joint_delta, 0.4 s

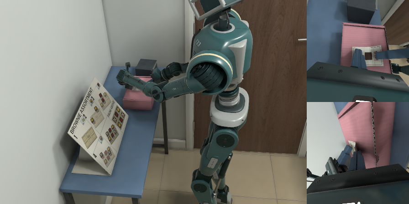R joints -8 24 -25 115 -10 -47 -56, 455 -170 82, 82 11 -56, -56 -8 -83, 0. L joints 46 -18 -29 37 49 -67 107, 521 -166 81, -3 -67 -74, -100 7 -2, 0. Torso joints 495. Base. Camera -103 1393 1273, 25 -74 -62, -96 -27 -6

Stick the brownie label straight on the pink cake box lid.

R499499500502499498500509 L504496499479499511494500 T499 B500500500
